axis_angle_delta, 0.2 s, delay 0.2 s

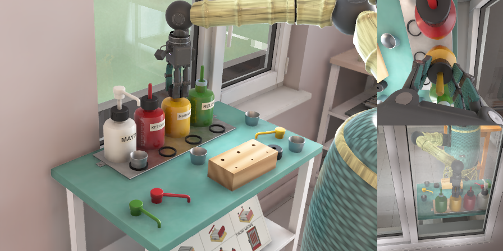R 862 -51 157, 1 0 -100, 98 -17 1, 48. Camera -298 719 751, 72 -51 -46, -56 -83 5

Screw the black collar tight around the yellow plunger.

position: 0.0 0.0 -0.1; rotation: 0.01 0.01 -1.00 47.8; gripper: 4.2
